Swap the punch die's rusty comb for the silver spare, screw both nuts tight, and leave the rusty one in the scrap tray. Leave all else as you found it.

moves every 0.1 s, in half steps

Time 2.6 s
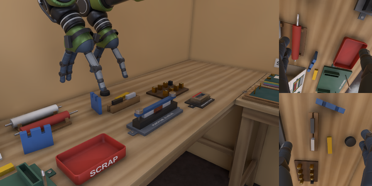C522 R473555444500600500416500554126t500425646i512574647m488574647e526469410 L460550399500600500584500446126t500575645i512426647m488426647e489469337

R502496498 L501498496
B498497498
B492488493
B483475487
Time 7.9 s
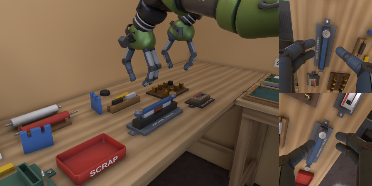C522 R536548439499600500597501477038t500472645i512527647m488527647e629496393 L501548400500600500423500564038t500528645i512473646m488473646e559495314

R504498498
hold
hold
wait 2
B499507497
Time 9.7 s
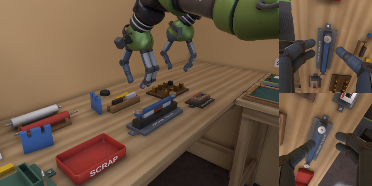C522 R535548435500600500597500476038t500472645i512527647m488527647e627496387 L499548396500600500425500566038t500528645i512473646m488473646e556495309

hold
R496524501 L503522510
R488548498 L504546516
R481574494 L505572520
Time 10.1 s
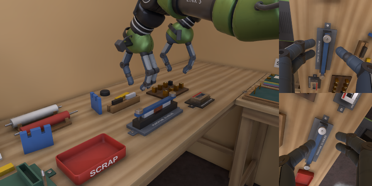C522 R534551435500600500597500476038t500472645i512527647m488527647e626495388 L500551397500600500425500566038t500528645i512473646m488473646e555495310

R481584494 L503582520
R485580496 L502578516
R492568499 L503568510
R498550498 L504550503
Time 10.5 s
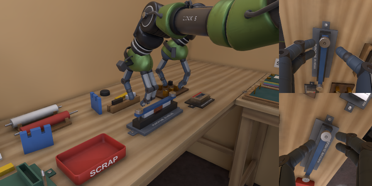C522 R531565435501600500597499476038t500472645i512527647m488527647e623495389 L500565400500600500425500566038t500528645i512473646m488473646e553495314

R502536498 L502534500
R502526498 L502526500
R502522498 L502522498
R502514500 L502516498
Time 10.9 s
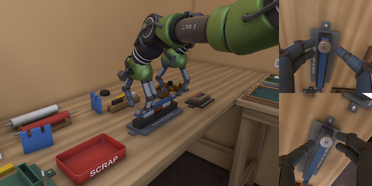C522 R531571435500600500597500476038t500472645i512527647m488527647e622495390 L500571401500600500425500566038t500528645i512473646m488473646e553495315

hold
hold
hold
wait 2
R500498498 L500498498
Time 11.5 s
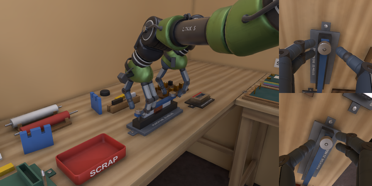C522 R531572435500600500597500476038t500472645i512527647m488527647e622495390 L500572401500600500425500566038t500528645i512473646m488473646e553495315

R498498498
hold
L500498500
hold
hold
